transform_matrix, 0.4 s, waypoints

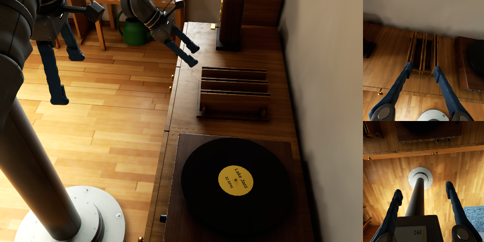R 327 -94 419, 0 0 -100, 9 -100 0, 124. L 559 303 201, 71 0 -71, 0 -100 0, 61. Camera 618 -581 850, -7 67 -74, 99 11 0
right matrix: 0.996 0.086 -0.002 0.327 0.086 -0.996 0.003 -0.094 -0.002 -0.003 -1.000 0.419; gripper: 0.124
left matrix: 0.709 -0.003 0.705 0.559 -0.005 -1.000 0.000 0.303 0.705 -0.004 -0.709 0.201; gripper: 0.061

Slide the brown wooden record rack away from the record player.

right matrix: 0.996 0.086 -0.001 0.327 0.086 -0.996 0.002 -0.094 -0.001 -0.002 -1.000 0.418
left matrix: 0.711 -0.002 0.703 0.558 -0.005 -1.000 0.002 0.304 0.703 -0.004 -0.711 0.202; gripper: 0.070
